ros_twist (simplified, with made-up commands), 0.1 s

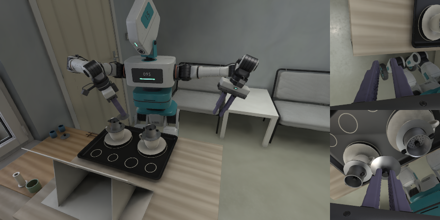R 454 -54 997, -22 27 -94, -79 -61 0, 14. L 401 427 1004, 0 -34 -94, 0 -94 34, 24. Base. Camera 1139 301 1438, -85 -16 -50, -17 98 -3

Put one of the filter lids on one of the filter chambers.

right_twist: {linear: {x: 0.053, y: 0.233, z: 0.002}, angular: {x: -0.04, y: 0.01, z: 0.04}}
right_gripper: {position: 0.000}
left_twist: {linear: {x: 0.000, y: 0.000, z: 0.000}, angular: {x: 0.00, y: 0.00, z: 0.00}}
left_gripper: {position: 0.024}
cmd_vel: {linear: {x: 0.000, y: 0.000}, angular: {z: 0.00}}
